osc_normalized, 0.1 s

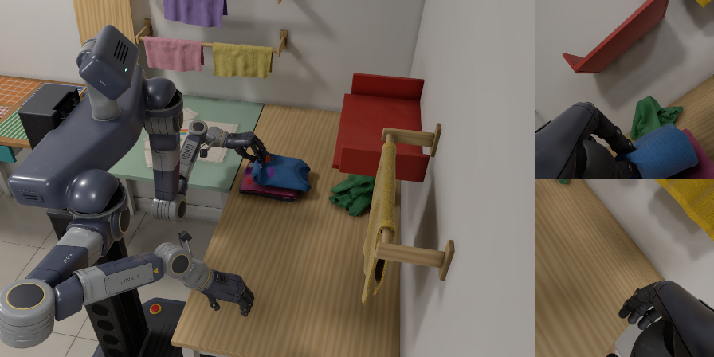R 369 -230 952, 0 0 -100, 94 35 0, 46, tips 15 17 124, 21 77 126, 4 78 125, -13 78 122, -28 80 109. L 331 405 911, 66 0 -75, -75 0 -66, 0, tips 12 -36 124, 21 -50 125, 7 -53 127, -13 -48 122, -28 -49 109. Base. Camera 591 -945 1982, -13 75 -64, 99 17 0

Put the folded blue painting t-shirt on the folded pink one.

[0.000, 0.000, 0.000, 0.000, 0.000, 0.000, 0.05, 0.000, 0.000, 0.000, 0.000, 0.000, 0.000, 0.000, 0.000, 0.000, 0.000, 0.000, 0.000, 0.000, 0.000, 0.000, -0.020, 0.001, -0.033, 0.004, -0.006, -0.001, 0.99, 0.000, 0.000, 0.000, 0.000, 0.000, 0.000, 0.000, 0.000, 0.000, 0.000, 0.000, 0.000, 0.000, 0.000, 0.000, 0.000, 0.000, 0.000]
